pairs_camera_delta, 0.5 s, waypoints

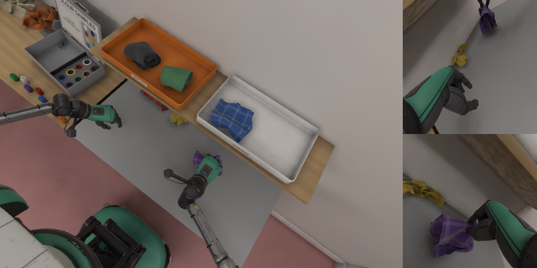R 30 116 873, 14 5 99, 56 -83 -4, 0, tips 10 42 124, 16 56 126, 7 45 63, -10 43 56, -22 42 51. L -375 -32 924, -1 38 92, -98 18 -9, 17, tips 15 -24 125, 15 -69 126, 6 -44 74, -10 -40 67, -21 -39 60. Base. Camera 978, 11 -39 -91

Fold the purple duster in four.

R: position x=-31 y=+45 z=+4 rotation rx=+3.8 ry=+3.3 rz=+1.0 thumb thumb_x=+7 thumb_y=+13 thumb_z=-4 index index_x=+3 index_y=-14 index_z=-6 middle middle_x=+0 middle_y=+0 middle_z=+0 ring ring_x=+0 ring_y=+0 ring_z=+0 little little_x=+1 little_y=-1 little_z=+0 | L: position x=+0 y=+0 z=+0 grip=-1 thumb thumb_x=+0 thumb_y=-1 thumb_z=-1 index index_x=+0 index_y=+0 index_z=+0 middle middle_x=+0 middle_y=+0 middle_z=+0 ring ring_x=+0 ring_y=-1 ring_z=+0 little little_x=+0 little_y=+0 little_z=+0 | base forward=+0 left=+0 turn_left=+0.0
